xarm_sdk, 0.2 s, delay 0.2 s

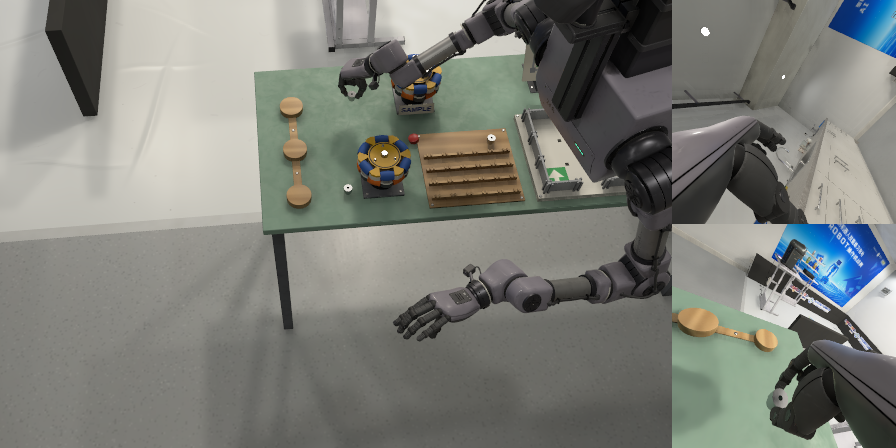R 313 -615 897, -1 0 -100, 69 -73 0, 9, tips 14 29 124, 22 62 125, 5 44 65, -12 41 57, -27 38 53. L 484 217 1095, 72 25 -65, -69 13 -71, 96, tips 15 12 123, 26 -105 124, 5 -106 125, -16 -106 122, -40 -102 103. Base. Camera 877 718 2556, -19 -48 -86, -94 35 1
right.set_servo_cartesian([312.8, -615.4, 897.4, -179.9, 0.4, 43.3])
right.set_gripper_position(76)
right.move_thumb(14.2, 29.3, 124.0)
right.move_index(21.8, 61.8, 125.3)
right.move_middle(5.0, 43.8, 65.0)
right.move_ring(-11.6, 41.1, 56.8)
right.move_little(-27.4, 38.5, 52.8)
left.set_servo_cartesian([484.3, 216.6, 1095.4, -132.3, 15.3, -84.3])
left.set_gripper_position(850)
left.move_thumb(15.0, 12.0, 123.1)
left.move_index(25.9, -105.4, 124.4)
left.move_middle(5.0, -106.2, 125.3)
left.move_ring(-16.1, -106.3, 121.7)
left.move_little(-39.7, -102.0, 103.2)
base.move(0.0, 0.0, 0.0)

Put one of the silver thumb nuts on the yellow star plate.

right.set_servo_cartesian([311.9, -556.1, 919.4, -179.8, -0.1, 60.3])
right.set_gripper_position(0)
right.move_thumb(17.2, 40.3, 120.9)
right.move_index(20.8, 51.2, 121.5)
right.move_middle(5.0, 44.8, 63.3)
right.move_ring(-11.6, 42.6, 55.7)
right.move_little(-27.4, 39.7, 51.0)
left.set_servo_cartesian([484.2, 216.3, 1095.5, -132.3, 15.3, -84.2])
